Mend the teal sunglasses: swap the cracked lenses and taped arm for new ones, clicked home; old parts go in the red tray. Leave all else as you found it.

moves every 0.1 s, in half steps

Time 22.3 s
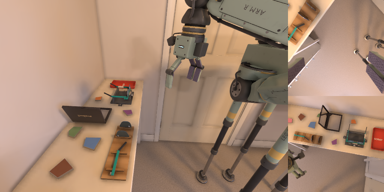C529 R533543352496600501579503562120e600516298

hold
Re492510497
Re481524491
hold
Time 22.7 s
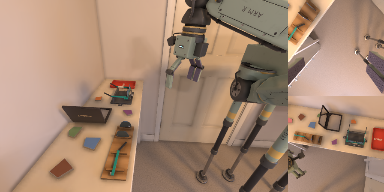C529 R533543352496600501579503562120e598518297

hold
hold
B499498500
B498492500
B495482500
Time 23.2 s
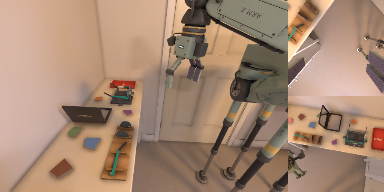C529 R534543353496600501579503562120e598519298

B493473500
B491468501
B491466501
B491468501
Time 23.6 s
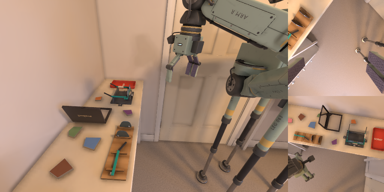C529 R536543366496600501579503562120e600519311

B492474500
B495482500
B498491500
hold
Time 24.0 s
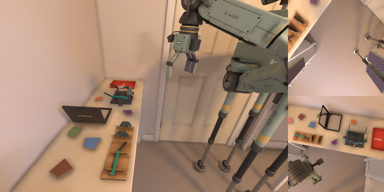C529 R537543375496600500579503562120e601519320

hold
hold
hold
hold
hold
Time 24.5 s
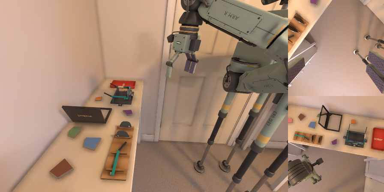C529 R537543375496600501579503562120e601519319

R471516534510510499460
R444534569518520501460
R430544583522524501460
R432542581522524501460
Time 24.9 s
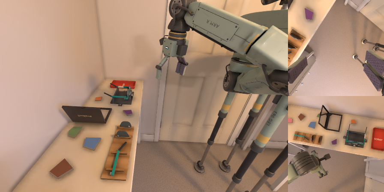C529 R527549386497599511585497552109e590523321

R432540581524524503460
R432540583524524503460
R432540581523524505460
R432540581523524505460
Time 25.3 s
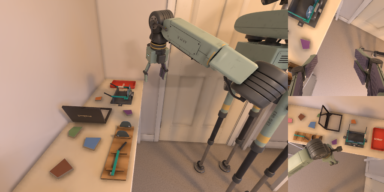C529 R513557403499596528593491535073e572532326

R432540583525522508460
R432540583525522508460
R432540581525522510461
R430542583525522512500
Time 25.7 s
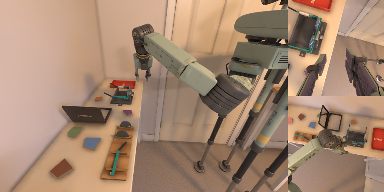C529 R498566421501589545598490517037e558544334

R432540581525520512500
R432540583525520512500
R432540581525520512500
R435538578522518513500
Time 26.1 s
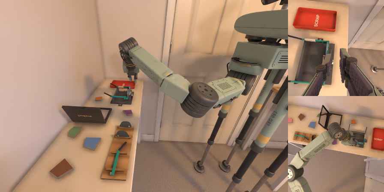C529 R484574438503580560600496501016e546556346

R459524549515510510500
R486508516505504505500
hold
hold
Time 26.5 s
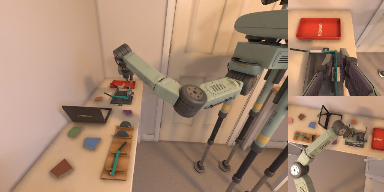C529 R479577444503577564600500495016e543560351

hold
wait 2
R498498498
hold
hold
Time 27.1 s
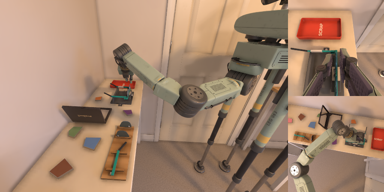C529 R479577444503577564600500496016e543559351

hold
R501530508
R502558514
R502564516
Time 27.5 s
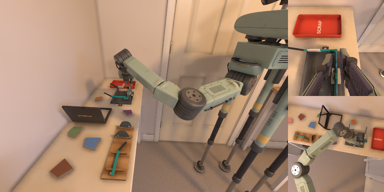C529 R479585446503577564600500495016e543563351

R502552512502500500500
R501530508
R500510502
hold
R500500500500500500484
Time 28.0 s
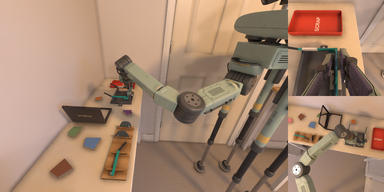C529 R479590447503576565600500495016e543567351

R500500500
hold
hold
hold
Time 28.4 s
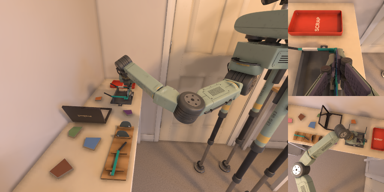C529 R479590447503576565600500495002e543567351

hold
hold
hold
hold
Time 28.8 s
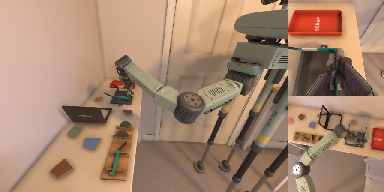C529 R479590447503576565600500495001e543567351

hold
R500490500
R500482500
R500472498
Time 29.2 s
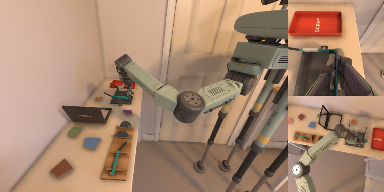C529 R479589447503576565600500495001e543566351

R500472500
R500482500
hold
hold
hold
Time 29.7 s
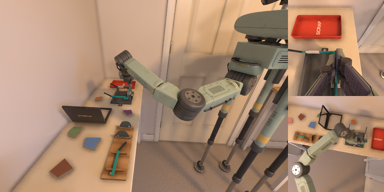C529 R479585447503576565600500495001e543564351

hold
R494500542500500512500
R489500581501500524500
R488502599502500529500
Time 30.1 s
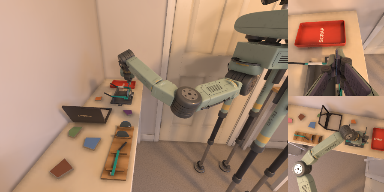C529 R477585458495576565599511495001e541563354

R488504599504500531500
R486510597504500531500
R489520593502498531500
R491532581500498526500
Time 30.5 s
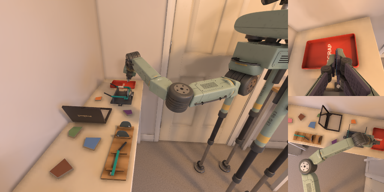C529 R475588478479572566595532496001e537563363

R492544572501500524500
R493554550501500518500
R497556534500500514510
R499538518
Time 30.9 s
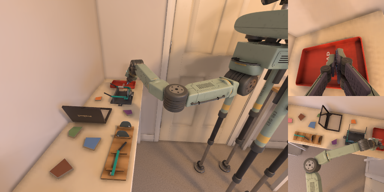C529 R473599488470569566590543495006e535567369

hold
hold
hold
hold
R500468488501500496500
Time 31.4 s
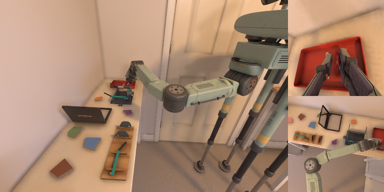C529 R473599488470569566590543496016e535567369

R502436474501500492500
R502424456501500490500
R506436444500500486500
R504448428501500482500
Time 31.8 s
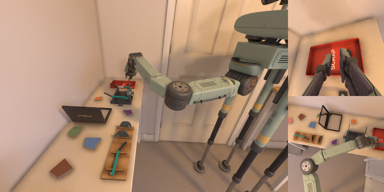C529 R474586479475571566593537496016e536561364

R505462420501502480500
R506478412499502480500
R507490408499500480500
R506496402499500480500
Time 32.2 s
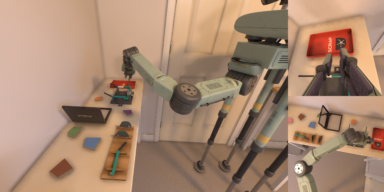C529 R475580461485574566597523496016e541560355

R506500400499500482500
R506502400497500481500
R508504402497500479500
R507504396497500479500
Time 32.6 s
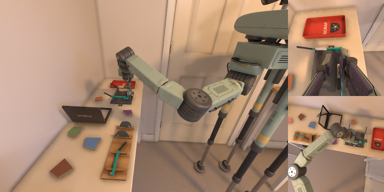C529 R477580439496576565600509496016e547561346

R507502406499500482500
R504502440498500488500
hold
hold
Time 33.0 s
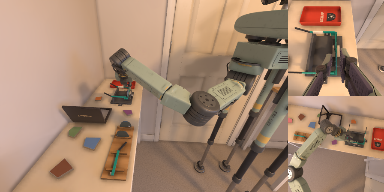C529 R478580426502576564600500496016e550561342

hold
hold
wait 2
R500502500
hold
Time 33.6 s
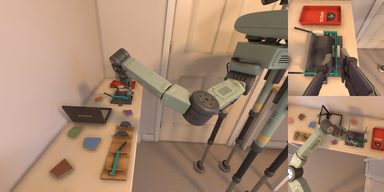C529 R478580427502577564600500496016e549561342

hold
hold
R499524508
R500546514
R502550516
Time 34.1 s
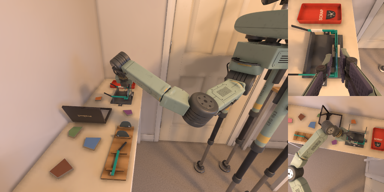C529 R478585428502577564600500496016e549564342

R503538510502500500500
R501522506
hold
R500500500
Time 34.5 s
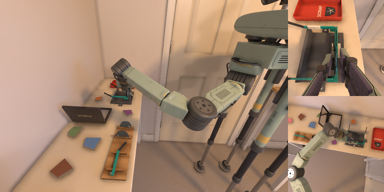C529 R478590430502576565600500496016e550567342

R500500500500500500484
hold
hold
hold
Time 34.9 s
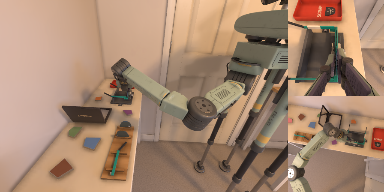C529 R478590430502576565600500496002e550567342

hold
hold
R500486500
R500472500
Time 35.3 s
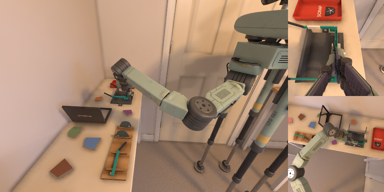C529 R478590430503576565600500496001e550567342

R500454498
R500454500
R500470500
hold
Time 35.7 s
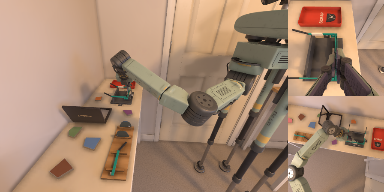C529 R478581430502576565600500496001e549562343

R500500500
hold
R497500508500502502500
R486502540501500508500
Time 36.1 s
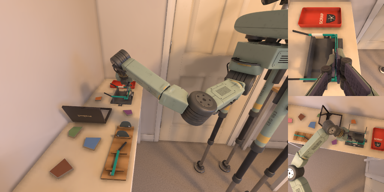C529 R477581431502576565600502495001e548562343

R473504575500500514500
R469504593501500518500
R468502597503500521500
R469504595503498523500
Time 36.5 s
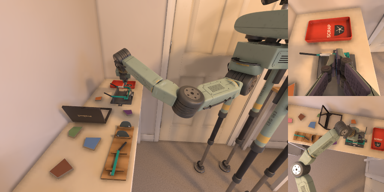C529 R471582451492575566599514495001e542562352

R469504593501498520500
R468504597501500520500
R469508595501500520500
R469516591501498522500
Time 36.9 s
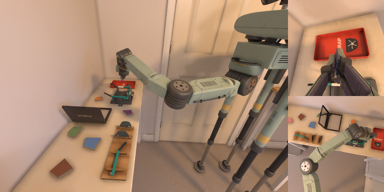C529 R464584471482573566596528495001e536560365

R472526583501498520500
R475538575501498520500
R479550564501498518500
R483558546500500512500
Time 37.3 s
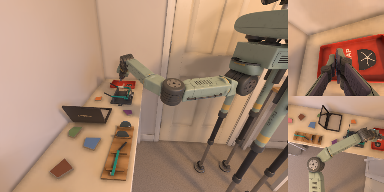C529 R459593486472570566591541496001e533563375

R490558529501500508510
R494538513
hold
hold
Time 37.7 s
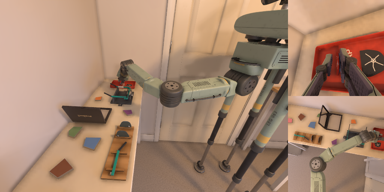C529 R458599489470569566590543496016e532567378

hold
hold
R503476494498492498500
R505456491499484494500
R506454485499476490503e502468488
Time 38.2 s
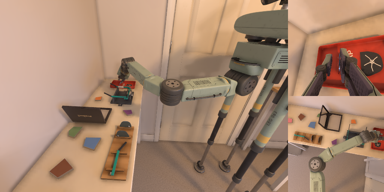C529 R459594488468570564591541501016e532563377

R507468481500472486500
R509478481500468486500
R509480479500464486500
R509482477502464486500
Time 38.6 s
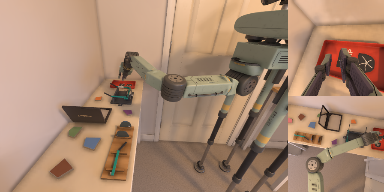C529 R461589484461573556592532523019e533557374

R509484477502464486500
R511486477502464488500
R511490477502464488500
R510494473504462488500
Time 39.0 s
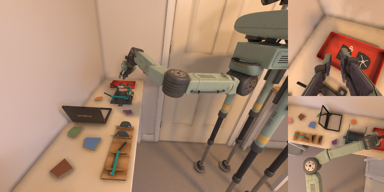C529 R463586479454576545585523547019e534551372

R512498473505462491500
R514500474505462493500
R514500474505462493500
R512500473505462493500
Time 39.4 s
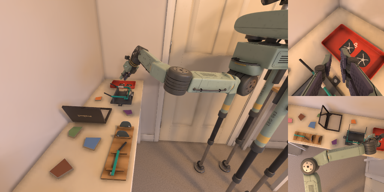C529 R466585473447578534569516570019e535547370

R512500471505462493500
R512500471507462495500
R512500473506462497500
R512502473506462497500
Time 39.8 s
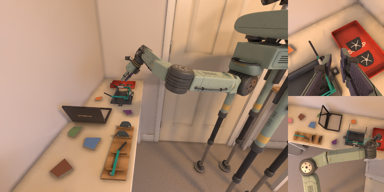C529 R468585467442578522547510587019e536545369

R514502474508462499500
R512502471508462501500
R514504472508462501500
R512504473508462501500
